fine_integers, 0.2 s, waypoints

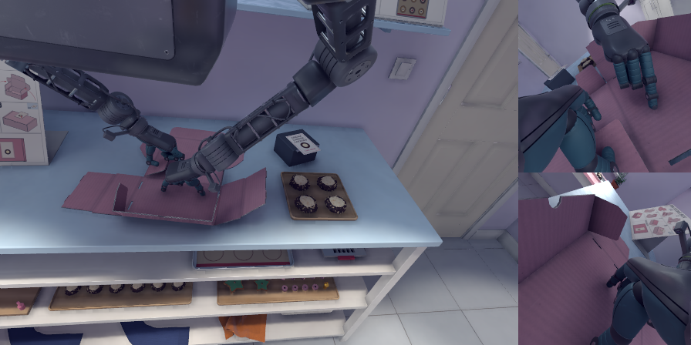R 254 -28 13, 29 3 -96, -2 100 3, 71, tips 15 -14 121, 15 101 125, 6 44 74, -10 40 66. L 342 39 24, 1 -13 -99, -1 99 -13, 29, tips 16 -16 107, 16 -78 108, 6 -44 74, -10 -40 66. Base. Camera -351 -196 624, 77 -6 -64, 3 -99 13
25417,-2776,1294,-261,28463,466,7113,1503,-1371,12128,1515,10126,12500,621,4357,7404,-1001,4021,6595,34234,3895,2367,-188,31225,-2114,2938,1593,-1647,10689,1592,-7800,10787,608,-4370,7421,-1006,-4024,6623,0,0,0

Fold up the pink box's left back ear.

25374,-3150,459,-267,28501,210,5589,1850,-867,12273,1815,9128,12760,622,4356,7442,-1000,4020,6633,34135,3129,529,-208,31231,-2156,2986,1568,-1631,10683,1542,-7820,10788,610,-4382,7338,-1004,-4024,6632,-2,10,3
